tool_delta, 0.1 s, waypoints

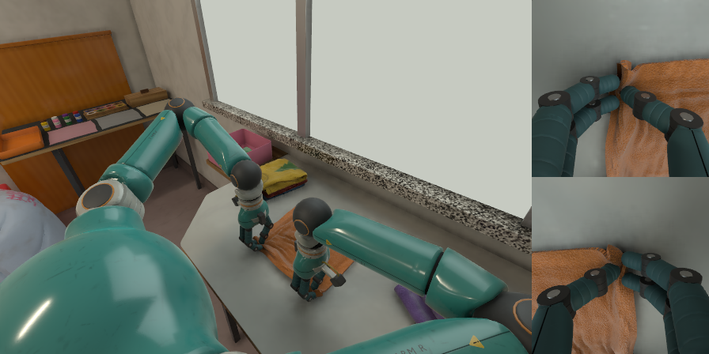R 63 575 373, 2 100 4, -77 4 -63, 1, tips 0 -9 144, 12 9 146, -12 8 145. L -65 577 525, 4 100 2, 76 -4 64, 0, tips 0 9 144, 12 -9 145, -12 -8 146. Base. Camera 598, -4 56 83, 100 8 0

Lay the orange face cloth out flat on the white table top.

R501503502500500500499t500505498i500495498m500497498 L501498502500500500499t500495498i500504498m500504499 B500500500
